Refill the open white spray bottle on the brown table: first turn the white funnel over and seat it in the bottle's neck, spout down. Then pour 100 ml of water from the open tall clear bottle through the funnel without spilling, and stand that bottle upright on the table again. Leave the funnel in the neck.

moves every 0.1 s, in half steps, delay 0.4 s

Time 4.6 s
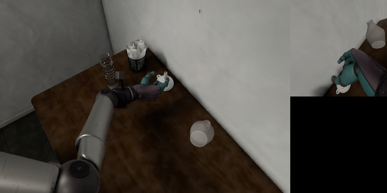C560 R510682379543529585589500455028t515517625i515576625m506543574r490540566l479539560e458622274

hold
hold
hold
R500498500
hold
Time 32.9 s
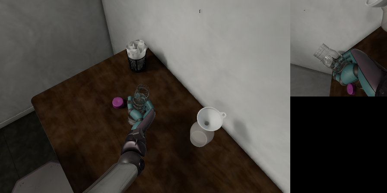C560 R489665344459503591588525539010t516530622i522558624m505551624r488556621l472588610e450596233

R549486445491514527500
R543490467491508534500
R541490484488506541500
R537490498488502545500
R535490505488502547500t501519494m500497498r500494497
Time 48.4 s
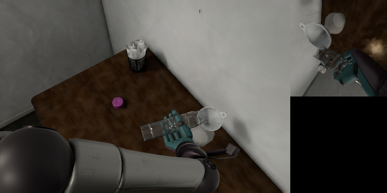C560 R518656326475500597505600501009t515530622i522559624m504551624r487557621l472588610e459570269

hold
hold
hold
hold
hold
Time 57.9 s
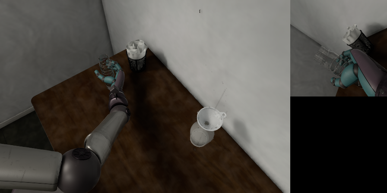C560 R452682396426502567567504574069t515502624i522587625m504583625r486582622l472598606e457624278

R517500481i500513499
R531498469r500507500
R545500454
R559504442t500499500
R571510433
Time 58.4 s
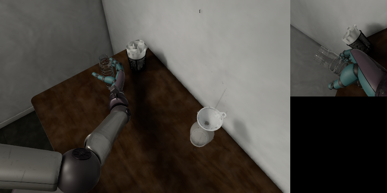C560 R453683395426502567567504574096t515491624i521603625m504603626r487601622l472601604e457623277

R579514424
R582516421
R579518424
R565516436
R549512451
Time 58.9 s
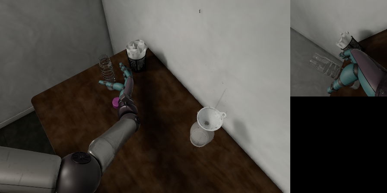C560 R464684385426502567567504574096t515488623i521606624m504606625r487607622l473601604e458621274

R529506471
R513502486
hold
hold
hold
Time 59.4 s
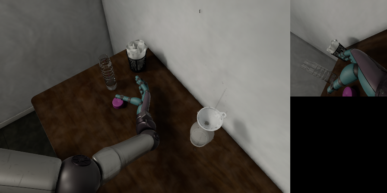C560 R480687371426502567567504574096t515488623i521606624m504606625r487607622l473601604e457623274

hold
hold
hold
hold
hold
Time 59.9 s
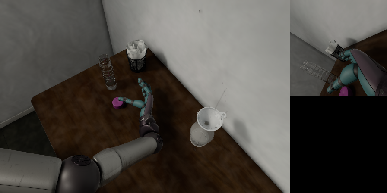C560 R481688370426502567567504574096t515488623i521606624m504606625r487607622l473601604e457624274

hold
hold
hold
hold
hold
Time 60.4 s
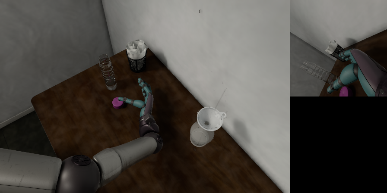C560 R481688370426502567567504574096t515488623i521606624m504606625r487607622l473601604e457624274

hold
hold
hold
hold
hold
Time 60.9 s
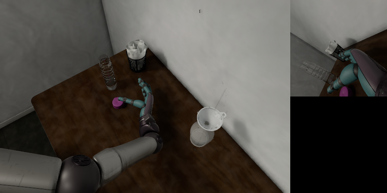C560 R481688370426502567567504574096t515488623i521606624m504606625r487607622l473601604e457624274

done
